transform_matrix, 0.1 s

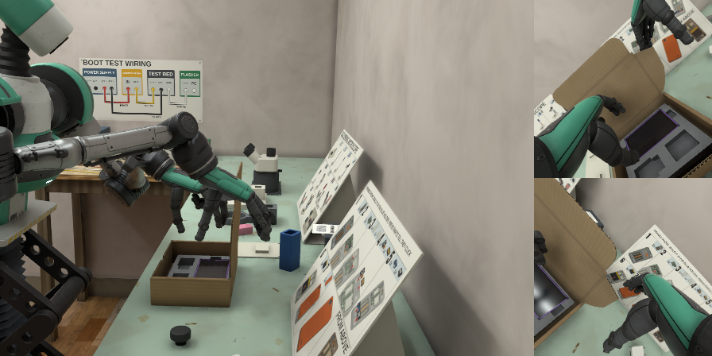R 516 -180 957, -1 1 -100, 97 26 -1, 96, tips 15 -12 123, 21 106 124, 4 106 125, -13 107 122, -28 104 102. L 433 10 914, 23 -4 -97, -96 16 -23, 76, tips 15 -3 124, 24 -92 126, 6 -96 125, -10 -40 66, -22 -39 59. Base. Camera 578 -1172 1285, 0 98 -22, 100 0 2
right matrix: -0.257 0.966 -0.009 0.516 0.966 0.257 0.006 -0.180 0.009 -0.007 -1.000 0.957; gripper: 0.096; thumb: 0.015 -0.012 0.123; index: 0.021 0.106 0.124; middle: 0.004 0.106 0.125; ring: -0.013 0.107 0.122; little: -0.028 0.104 0.102
left matrix: -0.169 -0.959 0.229 0.433 -0.986 0.164 -0.041 0.010 0.002 -0.233 -0.972 0.914; gripper: 0.076; thumb: 0.015 -0.003 0.124; index: 0.024 -0.092 0.126; middle: 0.006 -0.096 0.125; ring: -0.010 -0.040 0.066; little: -0.022 -0.039 0.059
base: 0.000 0.000 0.000

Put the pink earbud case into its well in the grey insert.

right matrix: -0.256 0.967 -0.009 0.515 0.967 0.256 0.006 -0.180 0.008 -0.007 -1.000 0.957
left matrix: -0.305 -0.942 0.140 0.420 -0.952 0.302 -0.042 0.034 -0.003 -0.146 -0.989 0.944; gripper: 0.058; thumb: 0.015 -0.012 0.124; index: 0.024 -0.083 0.125; middle: 0.006 -0.084 0.125; ring: -0.010 -0.040 0.067; little: -0.021 -0.039 0.059
